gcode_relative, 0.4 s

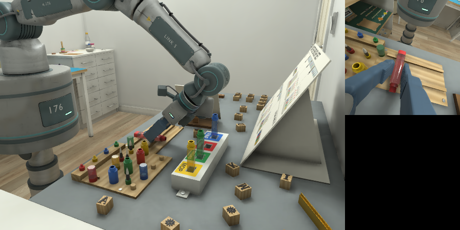R 565 -14 30, -71 -1 -71, -2 100 0, 21. Base. Camera 915 -613 336, -40 85 -34, 91 42 -2

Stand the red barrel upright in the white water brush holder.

G91 G1 X6.6 Y-0.5 Z43.4 A0.1 B-4.8 C0.0 S14.9
